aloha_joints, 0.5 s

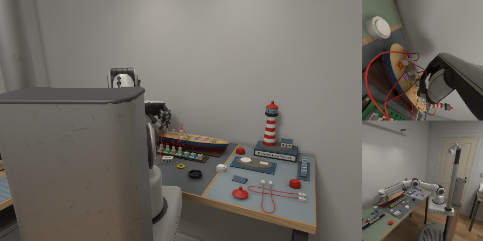R joints -20 66 48 -87 85 25, 822 41 91, -22 -68 -70, 94 -35 5, 0, tips 24 56 155, 26 77 158, 9 61 98, -14 57 88, -30 57 79. Torso joints 554. Base. Camera -491 -192 534, 95 11 -29, 11 -99 -2
[-0.347, 1.151, 0.835, -1.525, 1.491, 0.439, 0.00, 0.024, 0.056, 0.155, 0.026, 0.077, 0.158, 0.009, 0.061, 0.098, -0.014, 0.057, 0.088, -0.030, 0.057, 0.079, 0.554, 0.000, 0.000, 0.000]

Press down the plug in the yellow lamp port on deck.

[-0.347, 1.162, 0.832, -1.525, 1.488, 0.446, 0.00, 0.027, 0.074, 0.144, 0.030, 0.057, 0.145, 0.009, 0.062, 0.090, -0.015, 0.059, 0.080, -0.030, 0.059, 0.073, 0.554, 0.000, 0.000, 0.000]
